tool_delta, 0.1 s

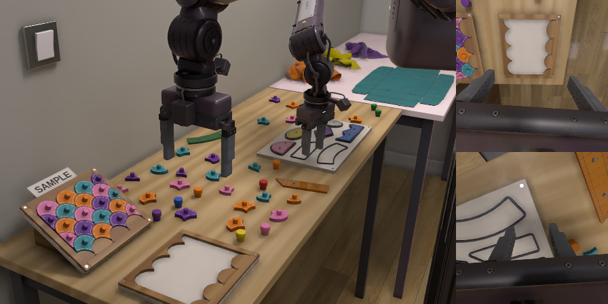R 233 552 1292, 0 100 1, -70 1 -72, 50. L -48 373 814, 0 100 0, 84 0 -55, 110. Base. Camera 609, 1 40 92, 100 -1 0

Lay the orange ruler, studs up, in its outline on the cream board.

R519537500499500483500 L500500500 B500500500
